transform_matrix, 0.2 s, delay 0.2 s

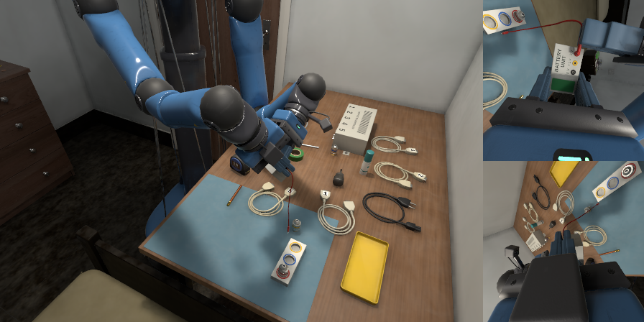R 592 245 271, -14 61 -78, 32 -72 -62, 4. L 529 224 238, 62 -56 -55, 14 -61 78, 44. Base. Camera 1064 88 692, -77 9 -64, 12 99 0
right matrix: 0.937 0.321 -0.136 0.592 0.334 -0.717 0.611 0.245 0.099 -0.618 -0.780 0.271; gripper: 0.004
left matrix: 0.773 0.135 0.619 0.529 0.558 -0.609 -0.564 0.224 0.301 0.782 -0.546 0.238; gripper: 0.044
base: 0.000 0.000 0.000

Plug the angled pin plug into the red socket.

right matrix: 0.938 0.319 -0.138 0.591 0.334 -0.717 0.612 0.245 0.097 -0.620 -0.779 0.271; gripper: 0.017
left matrix: 0.774 0.135 0.618 0.529 0.557 -0.609 -0.565 0.224 0.300 0.782 -0.547 0.237; gripper: 0.034
